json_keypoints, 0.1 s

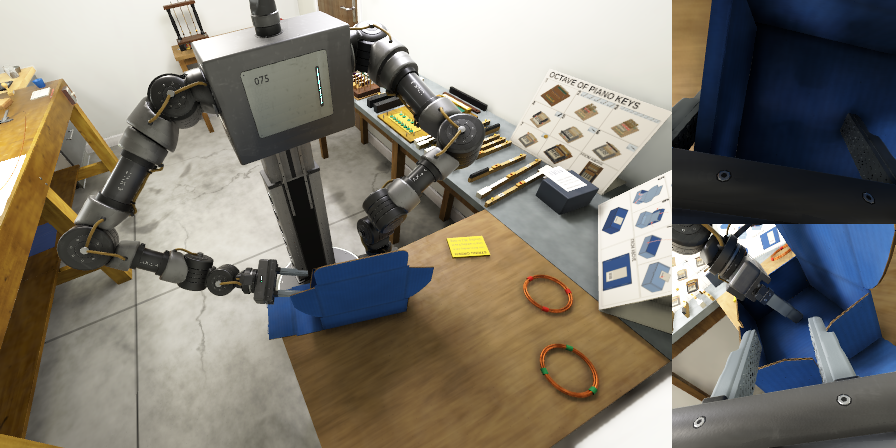R 404 -151 921, 45 88 -17, 83 -48 -28, 44. L 486 54 839, 31 -6 -95, -28 -96 -3, 109. Base. Camera 887 -210 1632, -64 24 -73, 44 89 -10
{"right": {"points": [350.5, -256.8, 940.6, 377.9, -136.2, 929.7, 430.9, -166.7, 911.6]}, "left": {"points": [449.2, 60.5, 952.7, 468.7, -8.2, 836.7, 504.3, 115.5, 841.0]}, "base": [0.0, 0.0, 0.000]}

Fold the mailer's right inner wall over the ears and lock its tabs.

{"right": {"points": [330.3, -265.2, 943.8, 376.9, -150.7, 931.7, 418.3, -188.5, 901.5]}, "left": {"points": [449.0, 56.3, 941.7, 469.1, -8.3, 823.2, 504.7, 116.4, 832.5]}, "base": [0.1, 0.0, 0.000]}
